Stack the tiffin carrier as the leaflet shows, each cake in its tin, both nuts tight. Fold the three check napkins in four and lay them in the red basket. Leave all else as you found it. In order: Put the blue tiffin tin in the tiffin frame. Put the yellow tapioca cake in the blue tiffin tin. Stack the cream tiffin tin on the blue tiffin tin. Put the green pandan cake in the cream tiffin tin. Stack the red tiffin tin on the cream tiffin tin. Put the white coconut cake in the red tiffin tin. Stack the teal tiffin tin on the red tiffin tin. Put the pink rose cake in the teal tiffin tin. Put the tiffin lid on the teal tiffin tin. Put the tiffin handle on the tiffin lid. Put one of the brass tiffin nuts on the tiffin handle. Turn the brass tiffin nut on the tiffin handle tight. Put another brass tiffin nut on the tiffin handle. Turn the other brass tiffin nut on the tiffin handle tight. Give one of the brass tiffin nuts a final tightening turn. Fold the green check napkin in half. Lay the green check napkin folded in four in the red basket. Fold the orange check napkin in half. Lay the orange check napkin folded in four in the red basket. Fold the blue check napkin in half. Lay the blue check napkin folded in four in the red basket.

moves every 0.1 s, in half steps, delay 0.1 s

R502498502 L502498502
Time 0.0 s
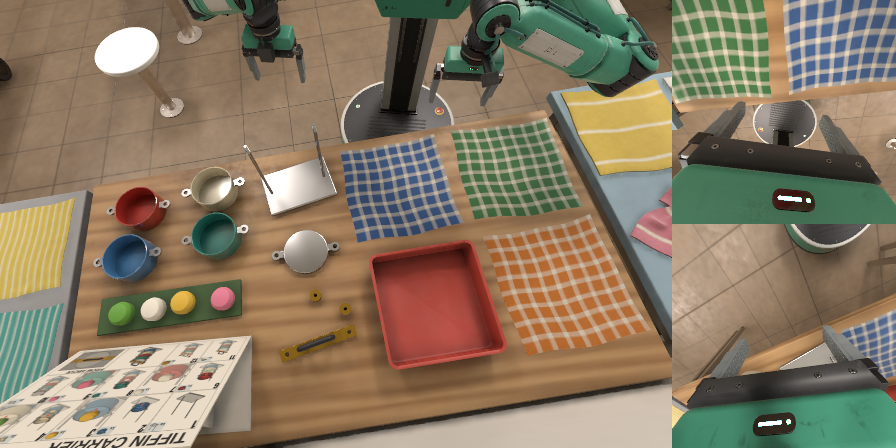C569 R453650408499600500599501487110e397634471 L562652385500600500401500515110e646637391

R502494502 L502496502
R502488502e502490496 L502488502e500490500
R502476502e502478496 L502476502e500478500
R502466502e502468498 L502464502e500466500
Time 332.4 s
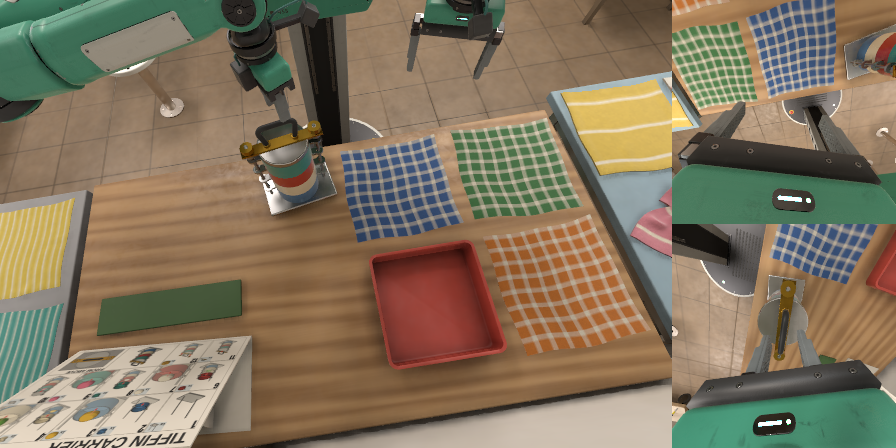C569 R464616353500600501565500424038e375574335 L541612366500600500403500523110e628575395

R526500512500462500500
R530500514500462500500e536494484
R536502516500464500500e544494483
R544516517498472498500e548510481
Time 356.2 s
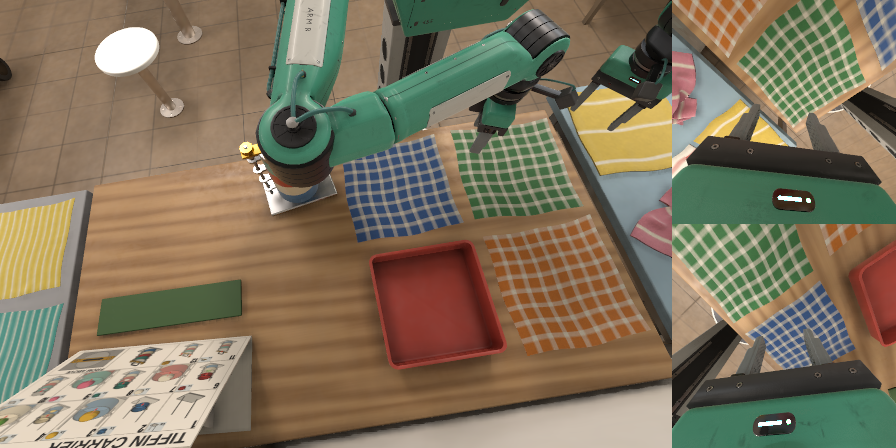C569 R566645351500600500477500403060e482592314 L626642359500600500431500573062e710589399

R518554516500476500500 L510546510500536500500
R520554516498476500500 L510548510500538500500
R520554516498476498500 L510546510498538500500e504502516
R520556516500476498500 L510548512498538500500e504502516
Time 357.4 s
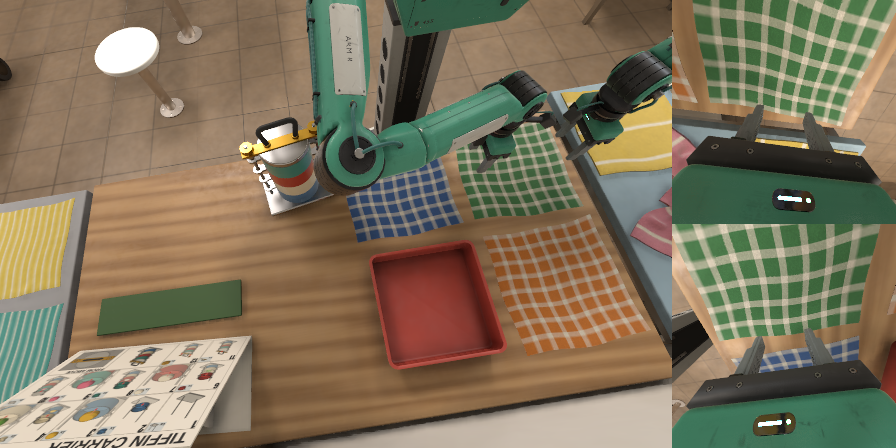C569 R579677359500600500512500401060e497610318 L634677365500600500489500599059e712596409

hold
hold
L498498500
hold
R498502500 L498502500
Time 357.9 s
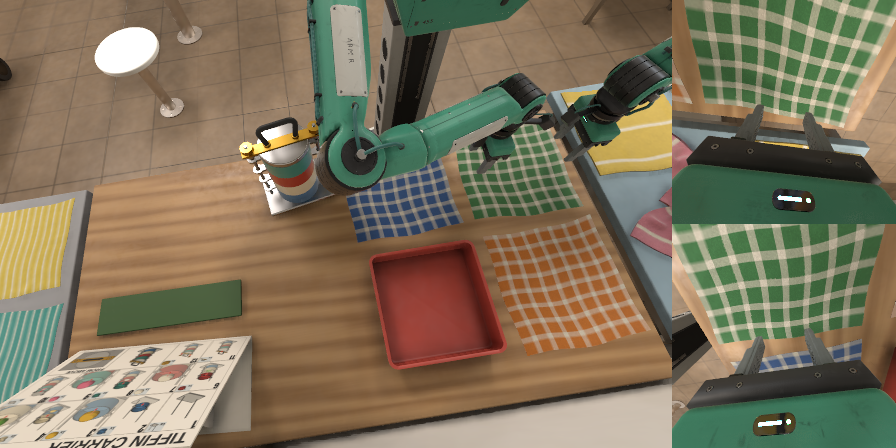C569 R579678359500600500512500401060e497610318 L635678365500600500489500599059e712596410

R500508500 L498508498
R502518502 L498518498
R504526502498502500500 L498524496
R502530500 L498530496498502500500
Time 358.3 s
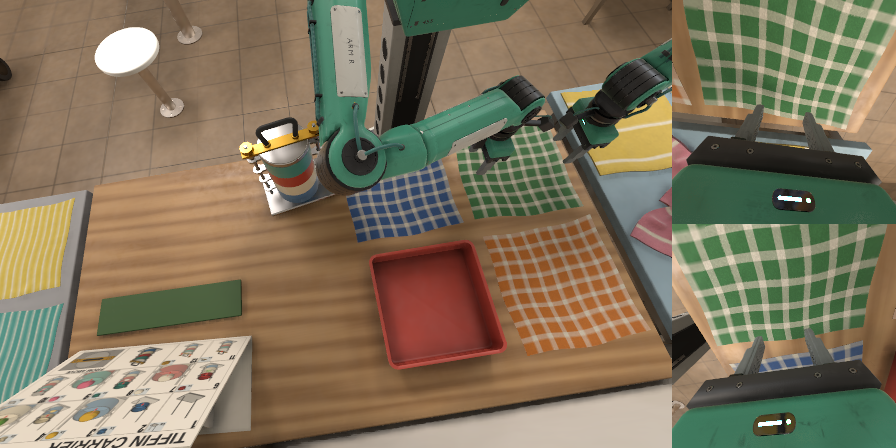C569 R579681359500600500512500401060e498612319 L635681365500600500488500599059e711598409

R502530500e506510504 L498530496
R500528500500502500500 L500528498
R498524500 L498522500
R498518502 L498516502
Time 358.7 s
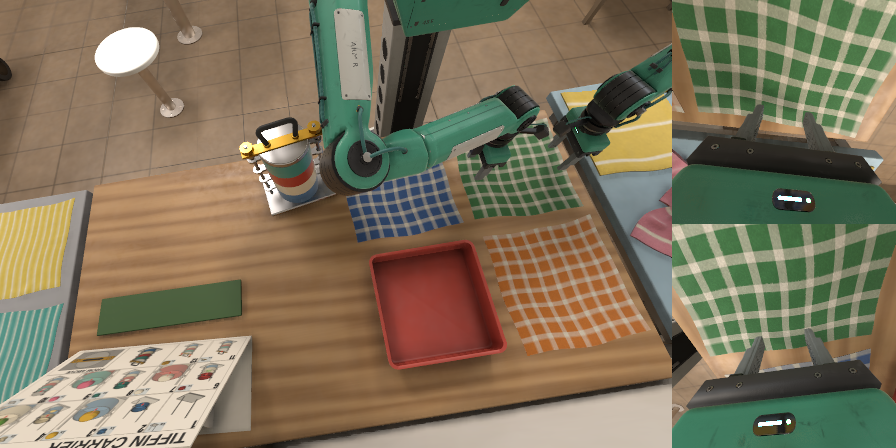C569 R580687358500600500510500401060e499614320 L635687363500600500489500599059e710601408

R498510502 L498510502
R498504502
hold
hold
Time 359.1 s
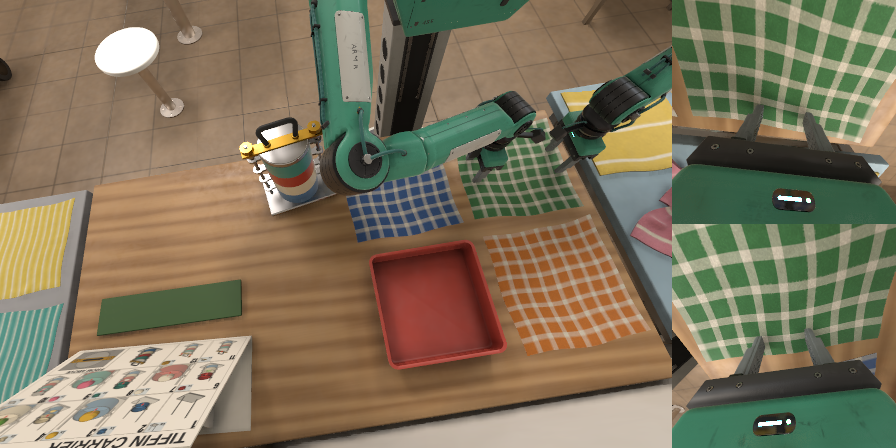C569 R580689358500600500510500401060e499615321 L635689364500600500489500599059e710601408

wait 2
R498502502 L498500502
R498504502 L498502502
R498504502 L498504502
R498504500
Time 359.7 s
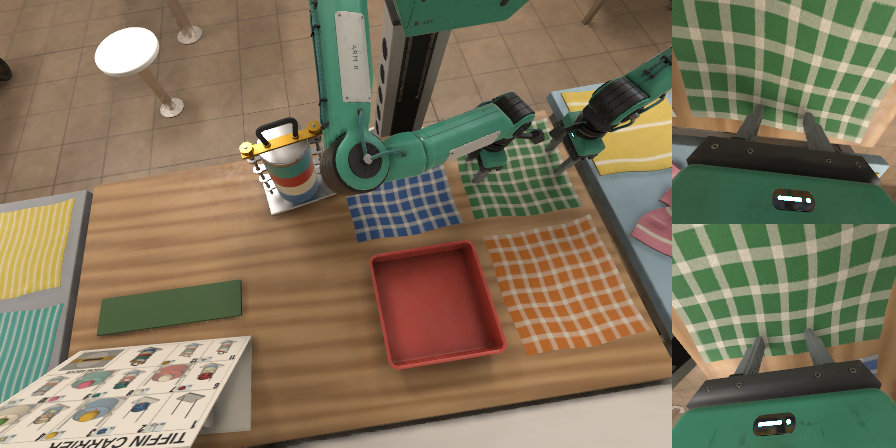C569 R580690358500600500510500400060e498615321 L635690364500600500489500599059e710602408

R498504500 L498502500
R498504502 L498502500
R498504502 L498504502
R498506502
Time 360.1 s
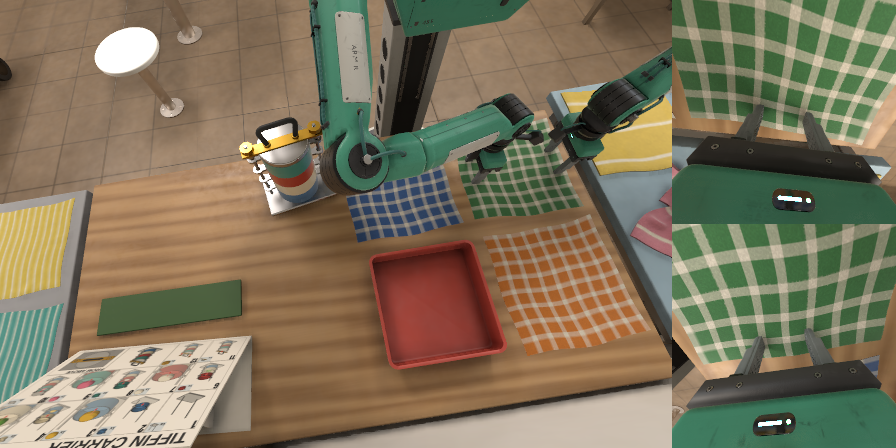C569 R580691358500600500510500401060e498616321 L635691363500600500489500599059e710602407

L498502502
R498504502 L498502500
L498504500
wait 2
R498504502500500500494 L498504500500500500495
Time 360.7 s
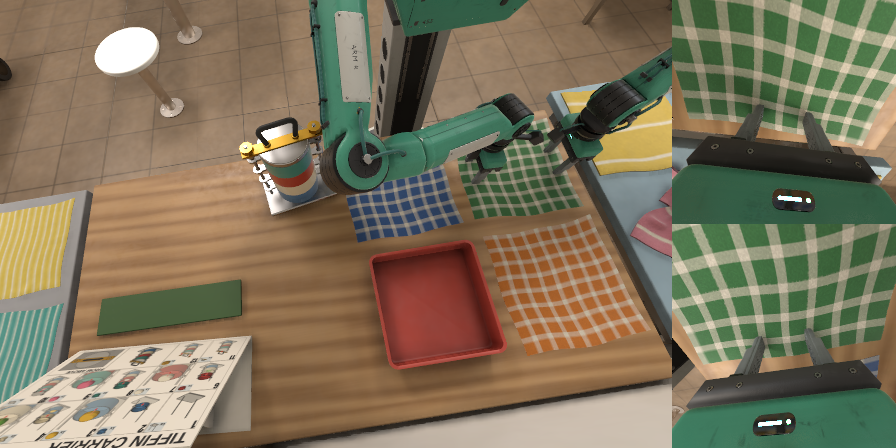C569 R580691358500600500510500401060e499616321 L635691364500600500489500599059e710602407

L498502500
hold
hold
R498502502500500498495 L500502502500500500495
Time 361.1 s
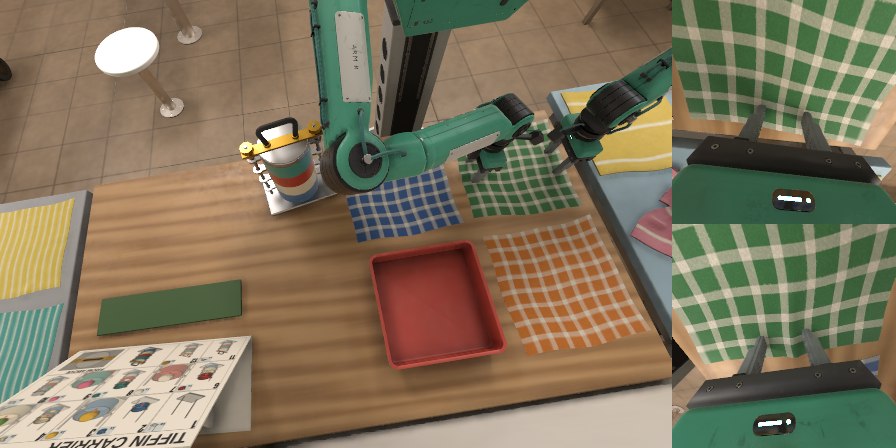C569 R580691358500600500510500401054e499616321 L635691363500600500489500599054e710602407

hold
R498504500500500500500
hold
R498504502500500500495 L498502502500500500495
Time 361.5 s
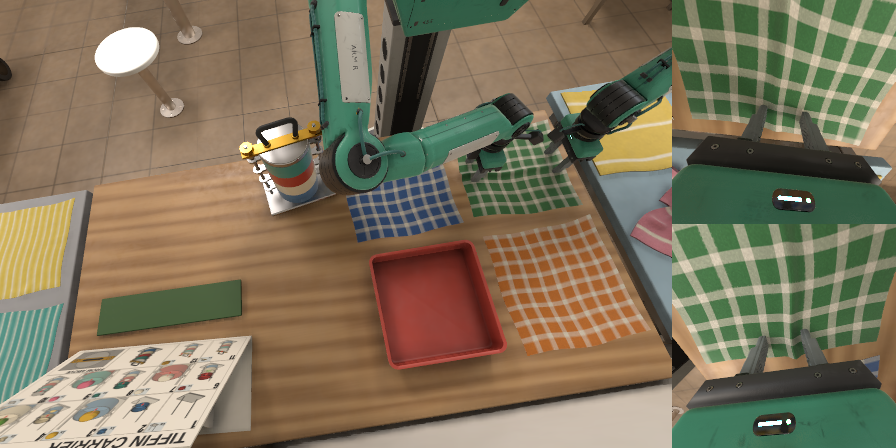C569 R580691358500600500510500401049e499616321 L635691363500600500489500599049e710602407

hold
L498504502
hold
R498502502500500500495 L498502502500500500495
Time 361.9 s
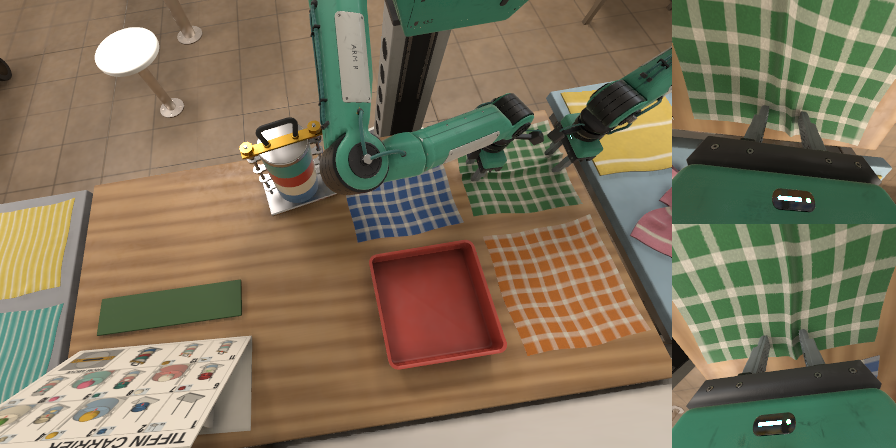C569 R580691358500600500510500401044e499616321 L635691363500600500489500599044e710602407

R498504500
R498504500
hold
R498504500500500500495 L498502502500500500495
hold
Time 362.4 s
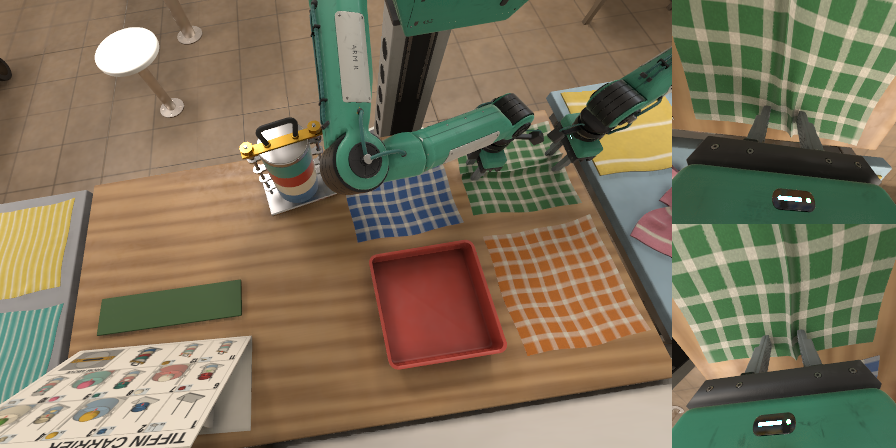C569 R580691358500600500510500401035e499616321 L635691363500600500489500599034e710602407

L500504502
hold
R498504502500500500495 L498502502500500500494
hold
hold
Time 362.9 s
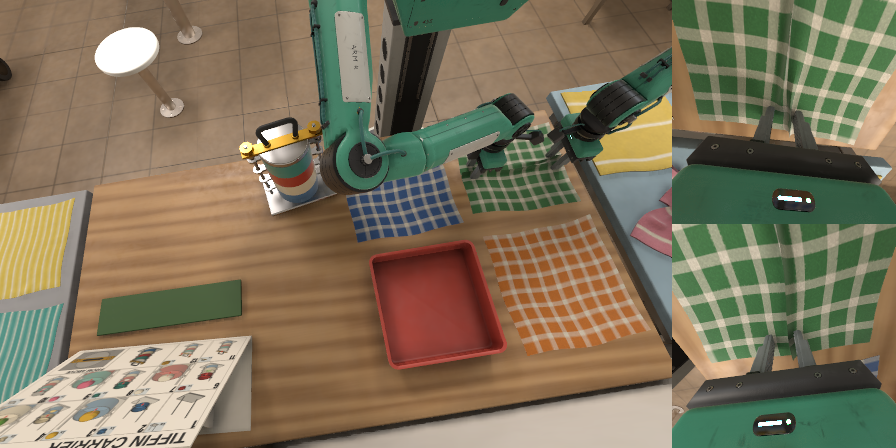C569 R580691358500600500510500401030e499616321 L635691363500600500489500599029e710602407

L500504502
R498504502500500498494 L498504502500500500495
L498502502
hold
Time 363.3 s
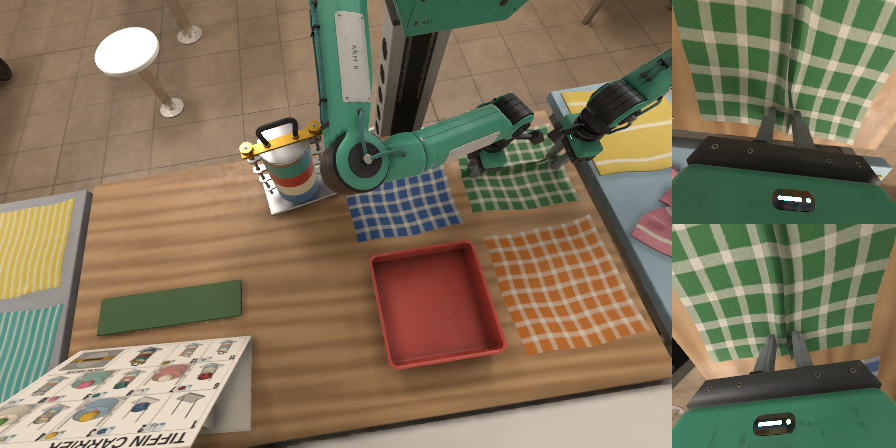C569 R580691358500600500510500401024e498616321 L635691363500600500489500599024e710602407

hold
R498502500500500500496 L498504502500500500495
hold
R498504500 L500502502
hold
R498504500500500500494 L498502502500500500495
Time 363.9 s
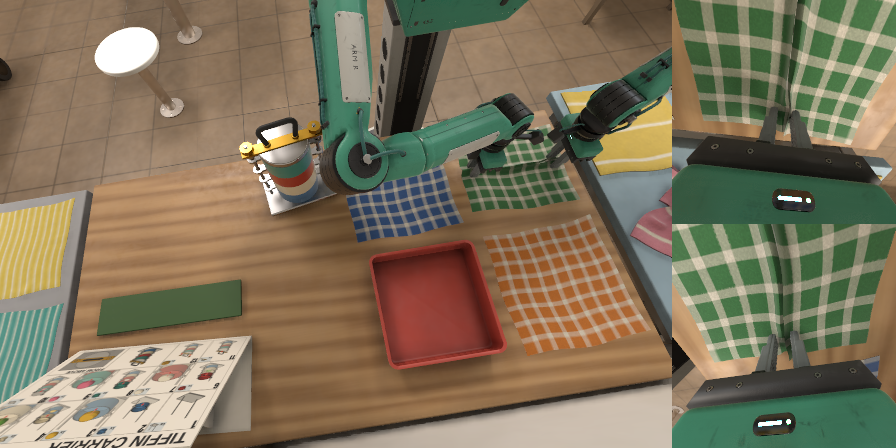C569 R580691358500600500510500401020e498616321 L635691363500600500489500599019e710602407

hold
L498504502
hold
R498504502500500500496 L498502504500500500496
hold
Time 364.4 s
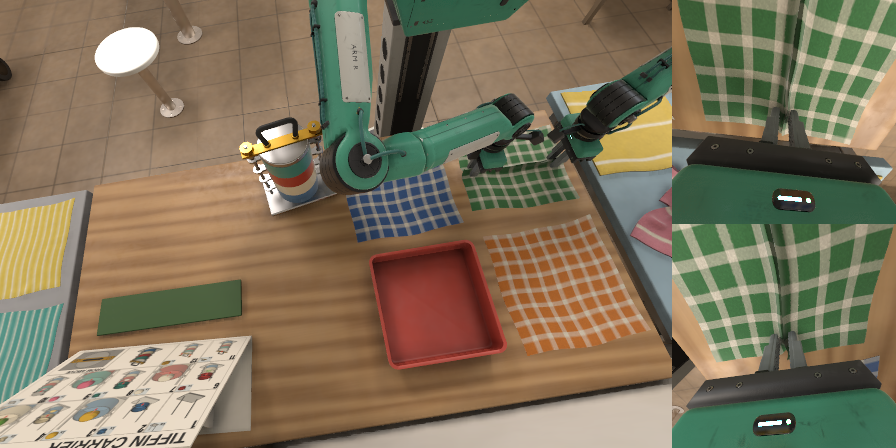C569 R580691358500600500510500401010e499616321 L635691363500600500489500599010e710602407

hold
L500504502
hold
hold
L498502502
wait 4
L500504502
hold
hold
L498502502
hold
hold
hold
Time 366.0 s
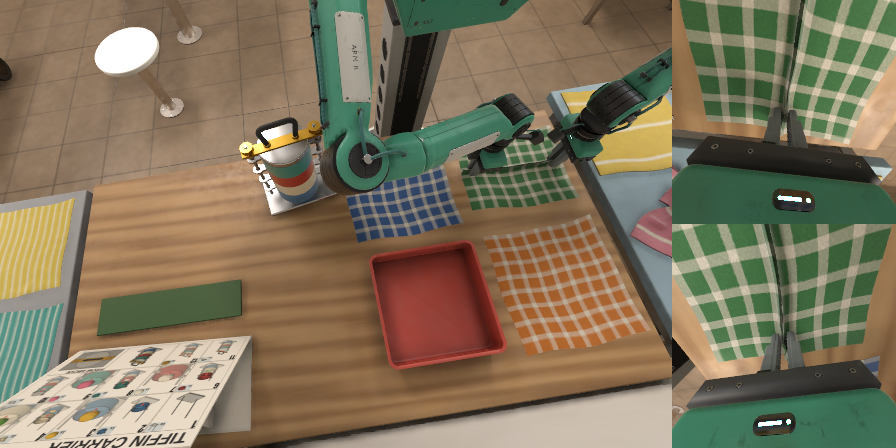C569 R580691358500600500510500401010e499616321 L635691363500600500489500599010e710602407

hold
L500504502
hold
hold
L498502502
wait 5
L500504502
hold
hold
L498502502
hold
hold
hold
hold
L500504502
hold
hold
L498502502
hold
hold
hold
L500504502
hold
hold
L498502502
hold
hold
hold
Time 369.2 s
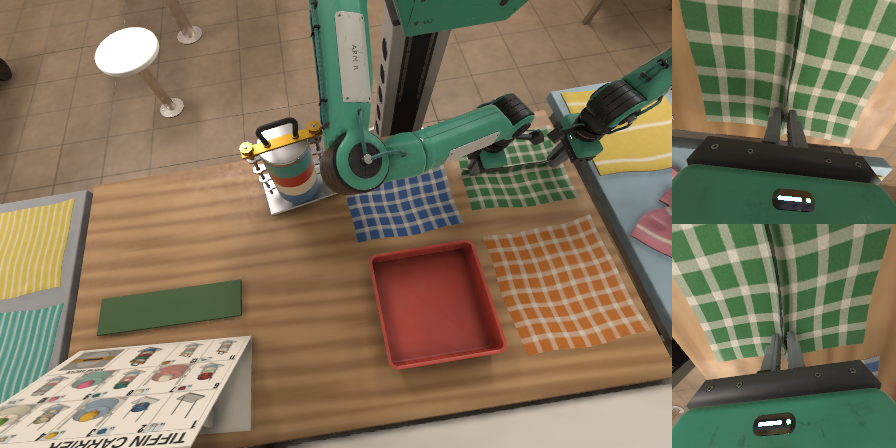C569 R580691358500600500510500401010e499616321 L635691363500600500489500599010e710602407

R496504502500500500497 L500504502500500500497
L500504502500500500497
R498504500
R498504500 L498502502
R498504500500500500495 L498502502500500500495
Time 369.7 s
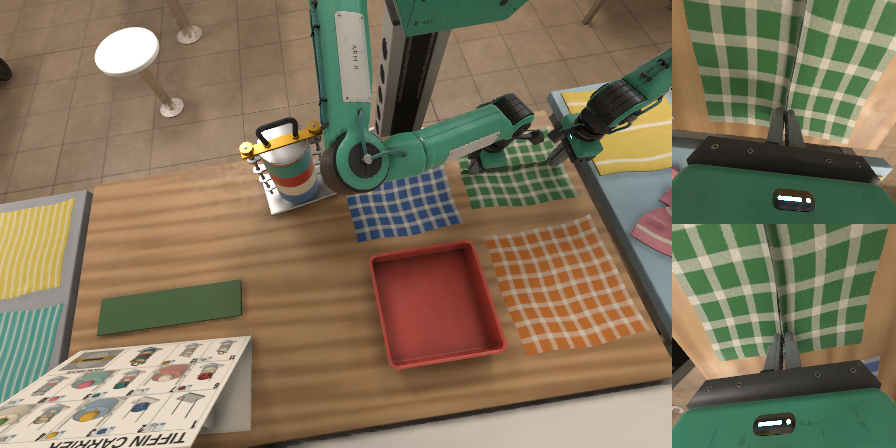C569 R580691358500600500510500401005e499616321 L635691363500600499489501599004e710602407

hold
L500504502
hold
hold
L500502502
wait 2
R498496500 L498494502
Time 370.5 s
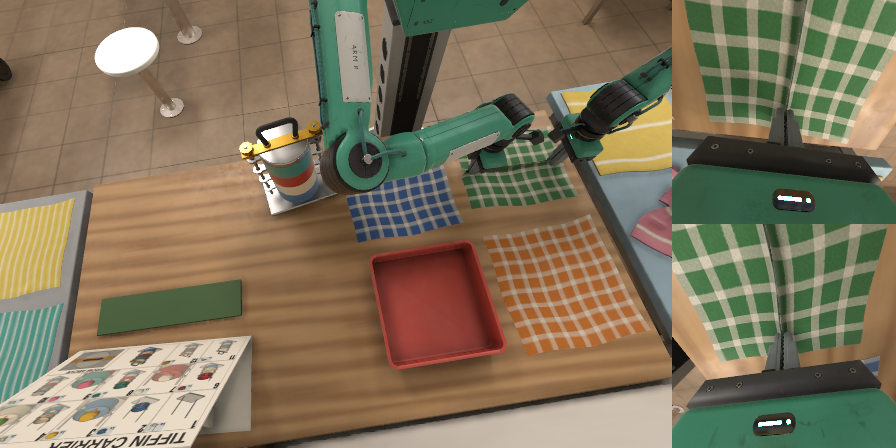C569 R580691358500600500510500401002e499616321 L635691363500600499489501599002e710602408

R498488500 L498486502
R498470502 L498468502
R496454502 L498454502
R496446504 L498444504
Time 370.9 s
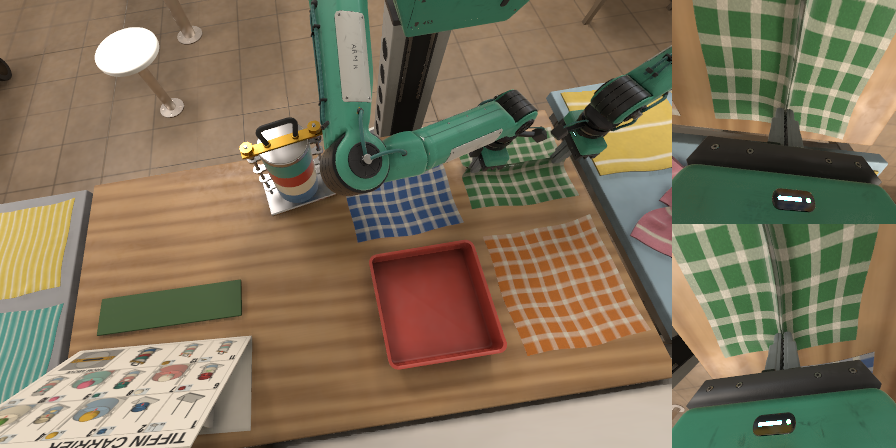C569 R580684358500600500510500401002e498613320 L635684363500600499489501599002e711600408

R498442504 L498442502
R498444504 L498444504
R498444506 L496444506
R496444508 L496444508
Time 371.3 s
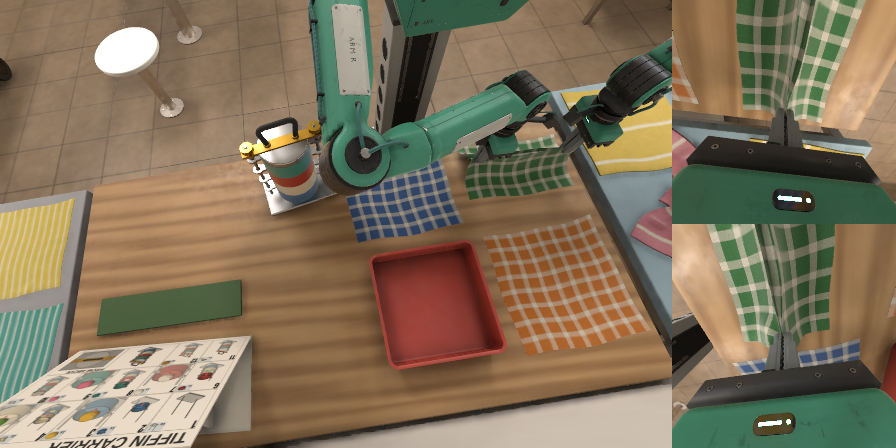C569 R580674359500600500510500401002e499608318 L635674364500600499490501599002e712596410

R496442510 L496442510
R496442510 L496442510
R496444512 L496444510
R496450510 L496450510
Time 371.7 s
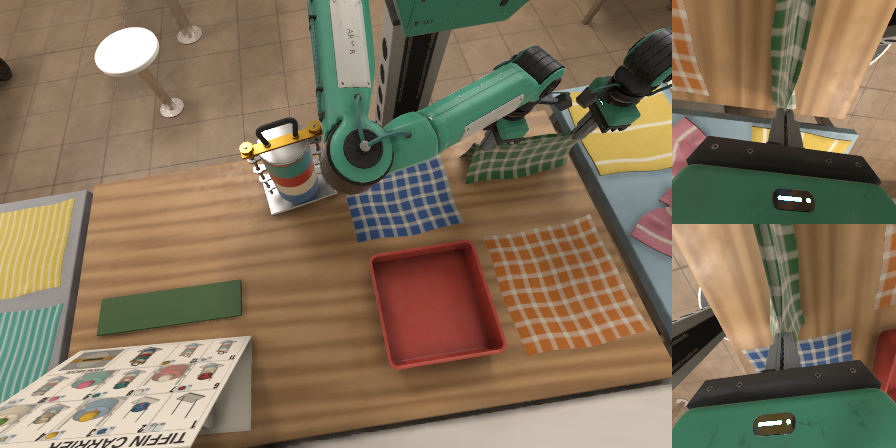C569 R580662361500600500510500401002e499602316 L634662366500600499490501599002e714591412

R496458508 L496458508
R498468506 L498468506
R498480506 L496480504
R498492504 L498490502
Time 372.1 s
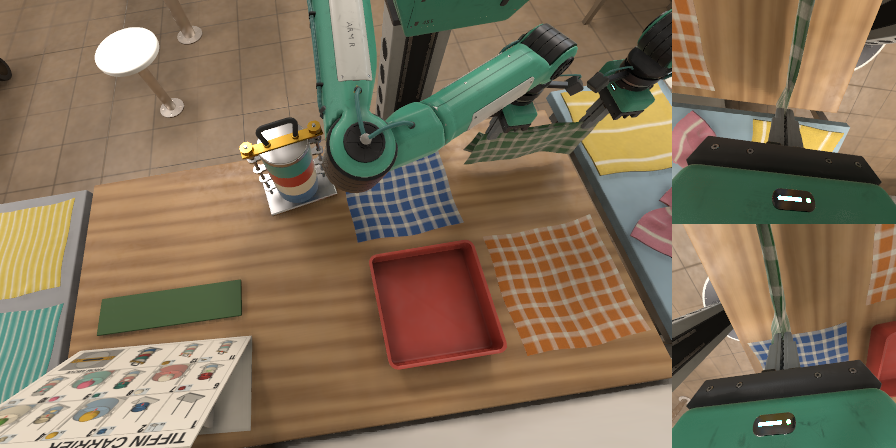C569 R580656362500600500510500401002e500599315 L634656367500600499490501599002e714589413

L498496502
hold
hold
hold
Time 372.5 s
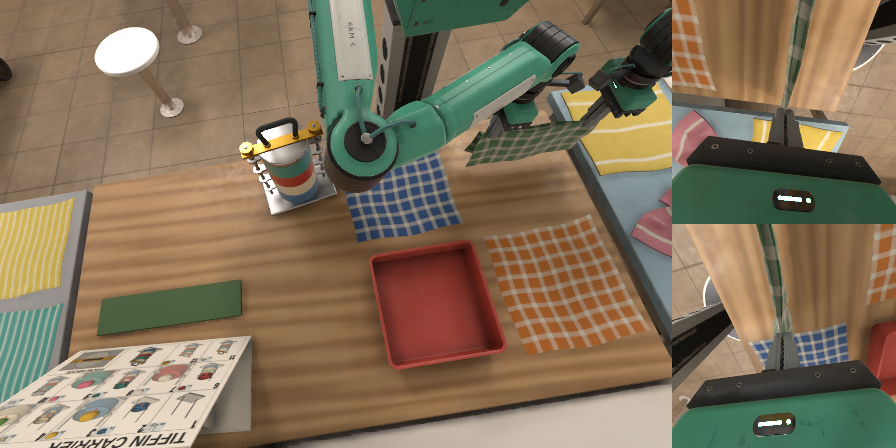C569 R580655362500600500510500401002e500599315 L634655367500600500490500599002e714589414

hold
hold
hold
hold
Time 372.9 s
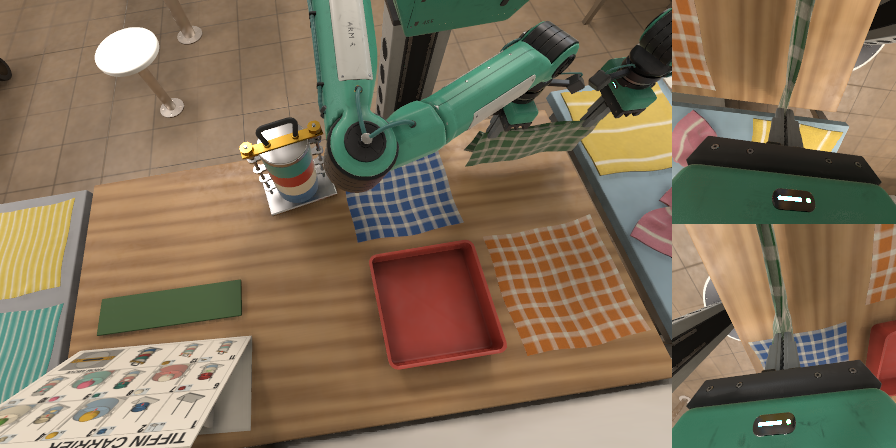C569 R580655362500600500510500401002e501599315 L634655367500600500490500599002e714589414

hold
hold
hold
hold
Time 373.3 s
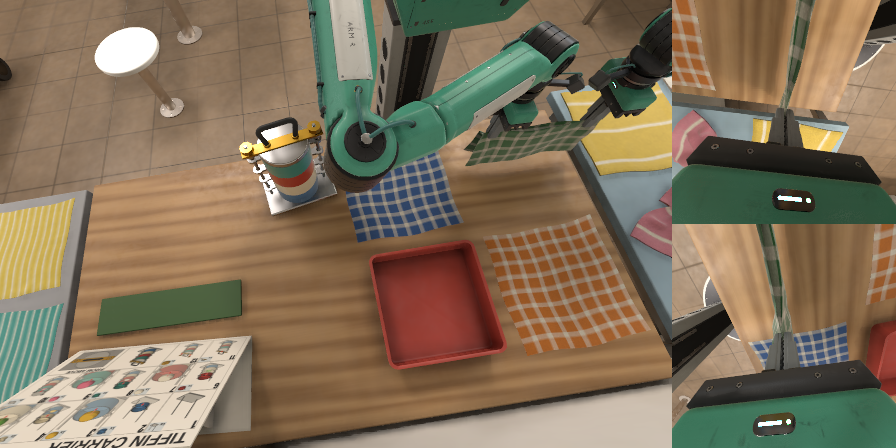C569 R580656362500600500510500401002e501599315 L634655367500600500490500599002e714589414

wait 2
R498502500 L498504500
R498508498 L498508498e498496492
R498516492 L500516492
R500524486 L500522486
R502524480 L502524480
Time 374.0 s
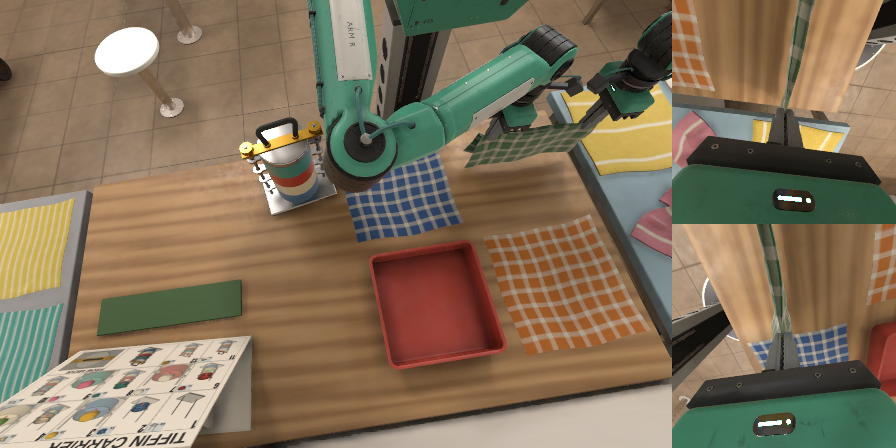C569 R580658361500600500510500401002e500600315 L634658366500600500490500599002e714589412

R502520474 L504520474
R502516470 L502516472
R502516468 L502516470502500500500
R504516470504500500500 L504516470504500500500
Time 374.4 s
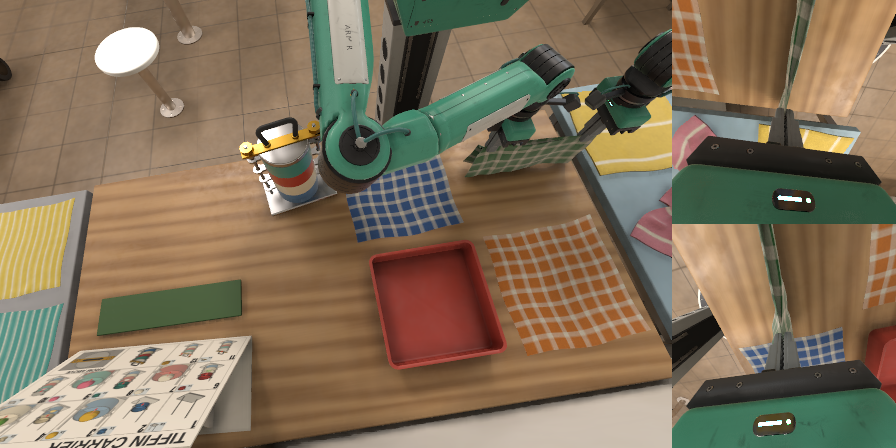C569 R581662355500600500510500401002e497601316 L635663360500600500490500599002e713591408

R504516470508500500500 L504516470508500500500
R502518472512502500500 L504518472510500500500
R502520472514502500500 L502520474512500500500
R502522474514500500500 L502522476514500500500
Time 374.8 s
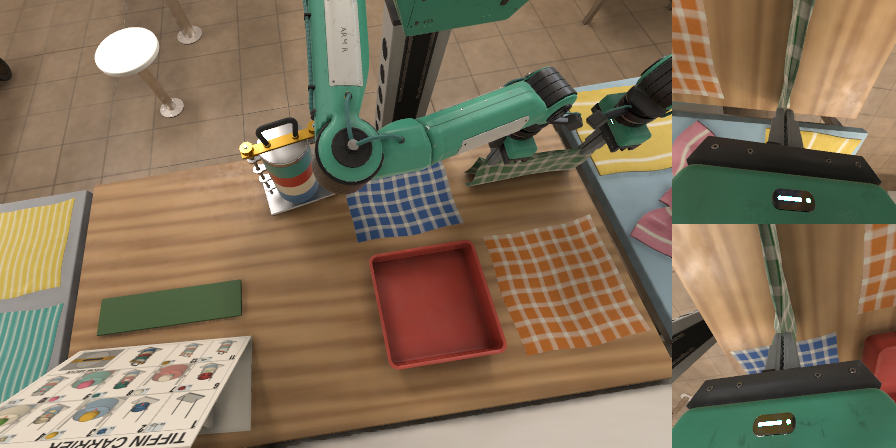C569 R582666349499600506510506401002e494603316 L636667354499600506490494599002e711594403

R502524476514500502500 L504522476516500502500
R502524476516500502500 L504524476516500502500
R502524476516500502500 L504524476516500502500
R502524476516500500500 L502524476516500500500
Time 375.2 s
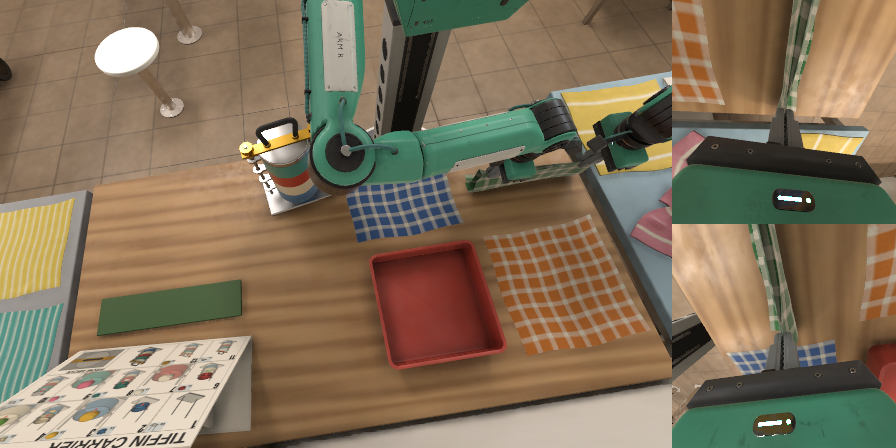C569 R582672343498598518510518402002e493607317 L637672348498598518490482598002e708597396

R502526476516500500500 L502524476516500500500
R502524476516500502500 L502524476516500500500
R502524478516500502500 L504524476516500502500
R502524478516500502500 L504524478516500502500
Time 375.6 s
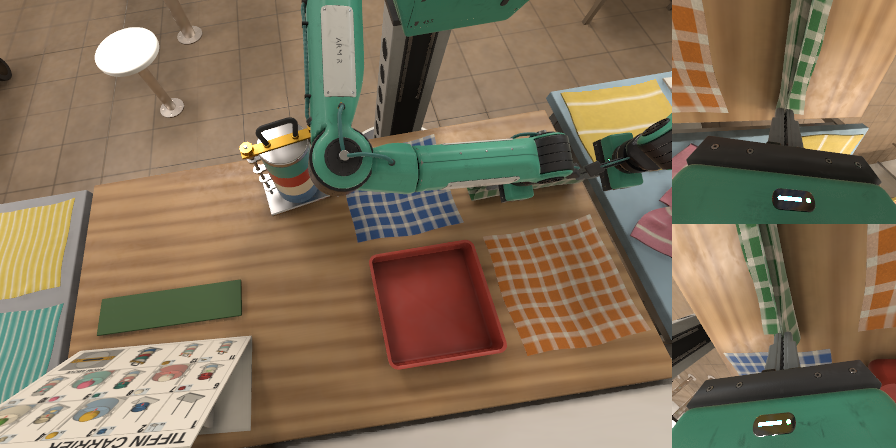C569 R583677338497596529510529405002e494610319 L638677343497596529490470595002e703601389

R502524478514500500500 L504524478514500500500
R502524476512500500500 L504524476512500500500
R500524476510500502500 L504522476510500500500
R500522478508500502500 L502520478506500500500
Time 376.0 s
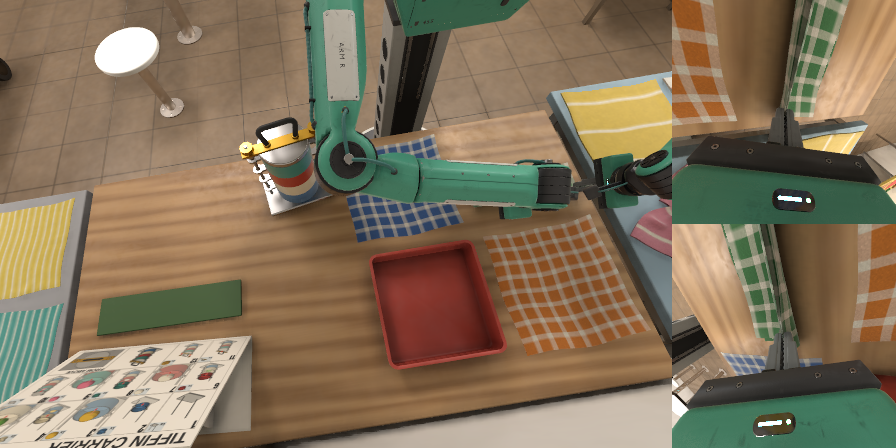C569 R584682333497592539509539408002e496614320 L639683338496592539490461591002e699604383

R500518482504500500500 L502518484504500500500
R500512488 L502514490e488504482
R498506494 L500506494
R498502498 L500500496
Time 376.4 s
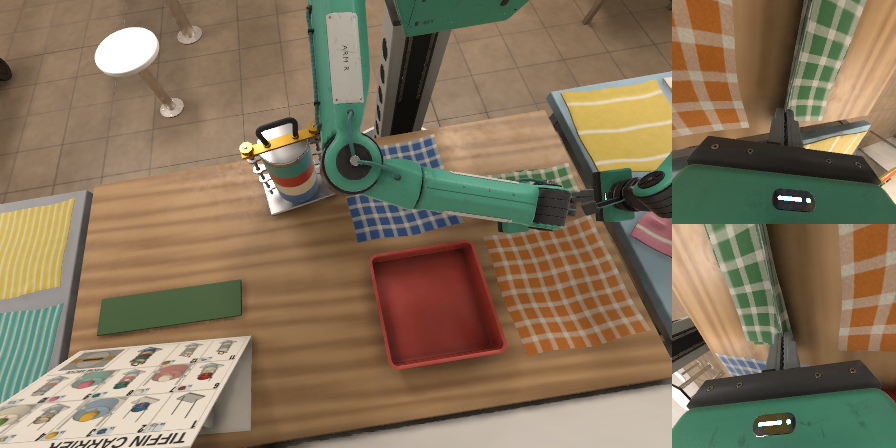C569 R585686329497591542509542410002e497615321 L639686334496591542490458590002e697605380

hold
hold
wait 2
R498498498500500500514 L500498500500500498514
R498496496500500500534 L500496496500500498534
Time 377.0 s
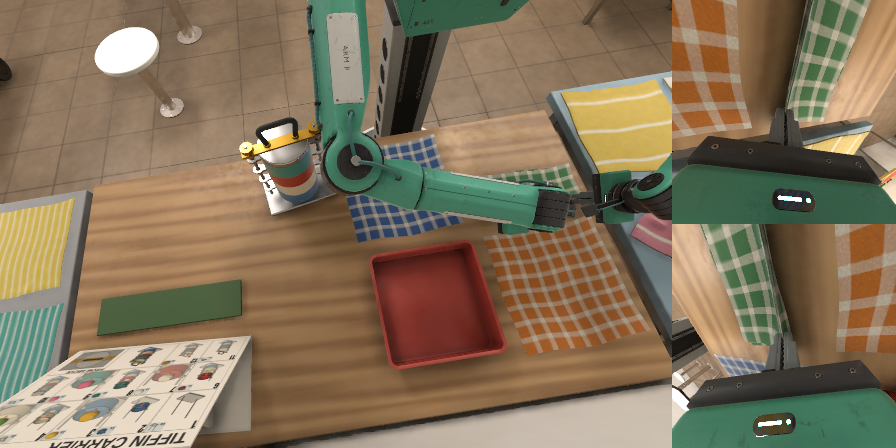C569 R585686329497591541509542410005e497615321 L639686334496591541490458590007e697605380

R500494490 L500494490
R500490486 L500490486
R502486484 L500486484
R502482484 L500482484
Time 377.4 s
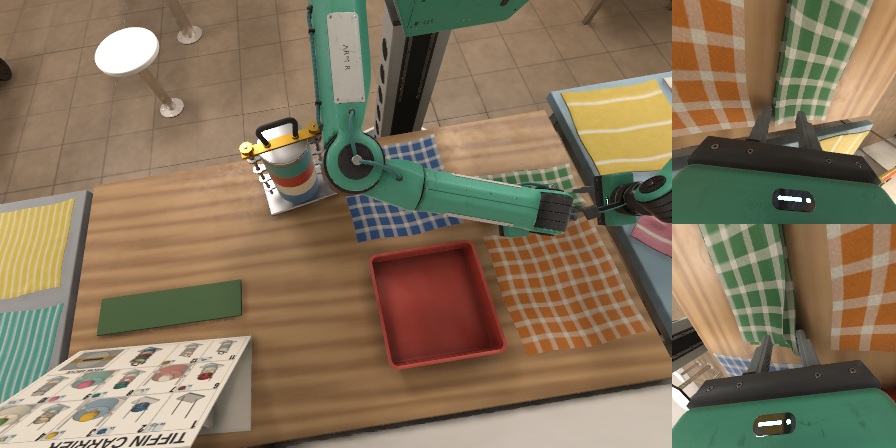C569 R585685326497591542509542410036e498614320 L640685331497591541490458590036e696605378

R500480488 L500478486
R498476490 L500476488
R498476490 L500474490
R500474490 L500474490
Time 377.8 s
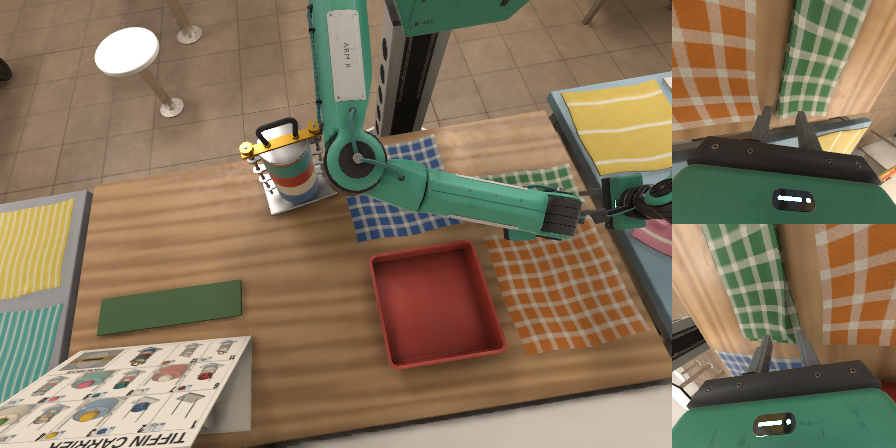C569 R585681323497591542509542410036e498612319 L640681328496591541490458590036e696603377

R500476490 L500474492
R500476492 L498476492
R500478492 L498478492
R500480494 L500480492
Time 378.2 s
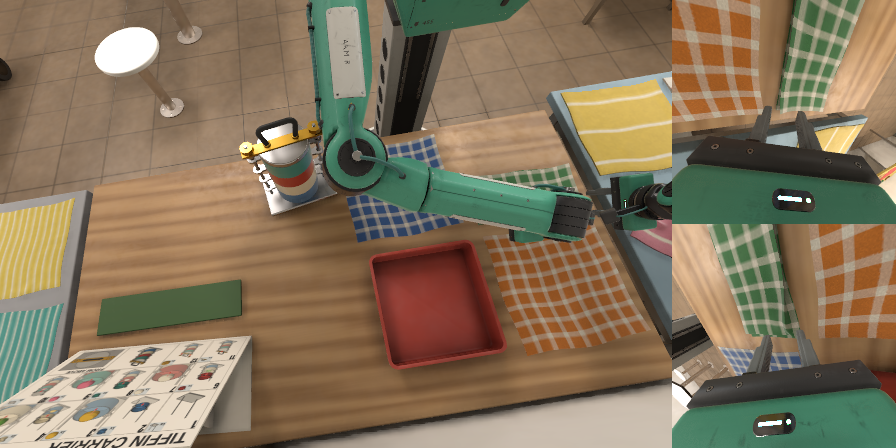C569 R586676321497591542509542410036e498610318 L640677326497591541490459590036e696601376

R500484494 L500484494
L498490498
R498494500 L498494500
hold
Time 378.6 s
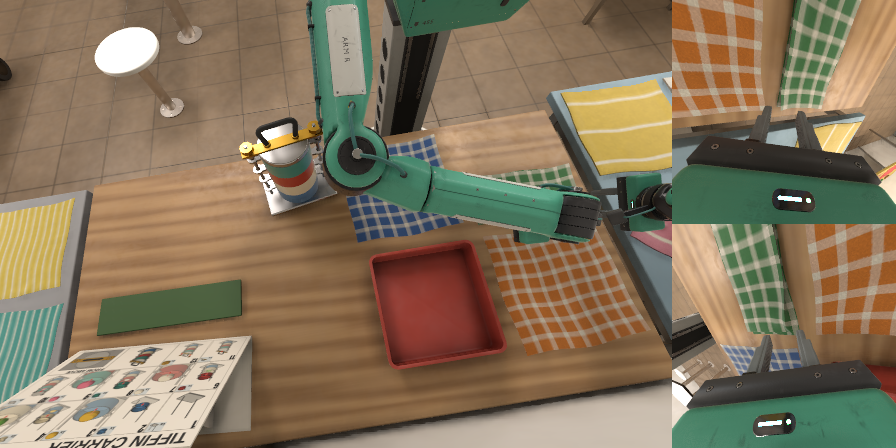C569 R586674320497591542509542410036e499608318 L641674325497591541490458590036e696601376

hold
hold
R506500506500504502503 L494500514500496500503
R514502508500508504507 L490500526498492500507
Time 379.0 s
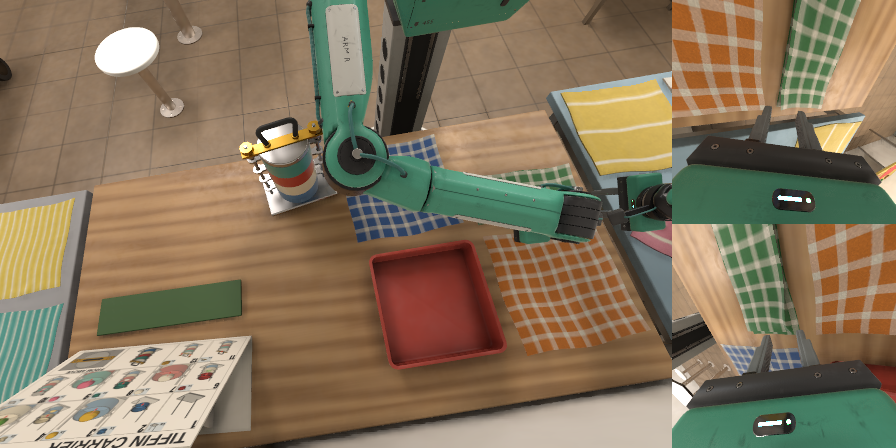C569 R586674320497591542508542410039e499608318 L640674326496591541489458590039e696601376

R520502512498518506500 L488500534494482498500
R520500512496526508503 L488498536490472496503
R516500510494530510500 L486500532490466496500e522494534
R514502506494532510500 L488500526490466496500
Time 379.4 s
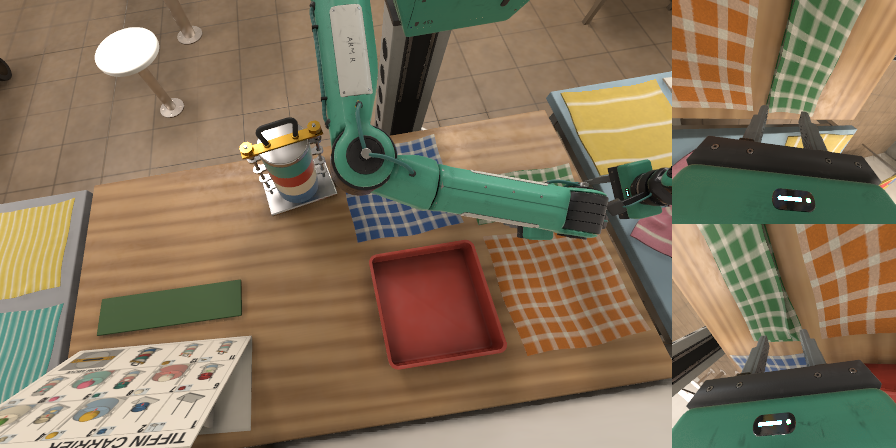C569 R591675322498592540488539409046e502609318 L638675333491594534470465589046e701600383

R512502506496532510500 L490498520488464496500
R512502506496534510504 L490500520488464496504
R512500508496534512500 L490500520488464496500
R512500508496532512500 L488500522488464496503
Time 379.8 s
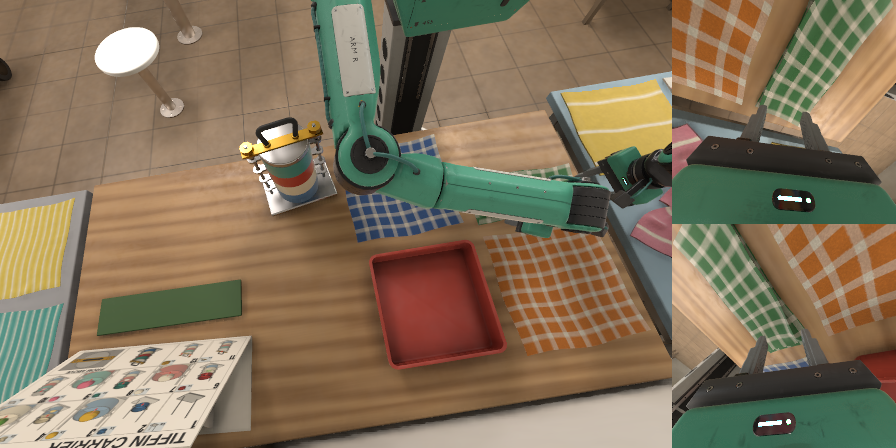C569 R594675323500593538466535413050e504609319 L637675336487596524449473582050e705599391

R510500508494532510500 L488498520488464496500
R510500506494532510505 L488498518490464496500
R510502506496532510500 L488500518490464496500
R510502506496532512500 L486500518488466496505
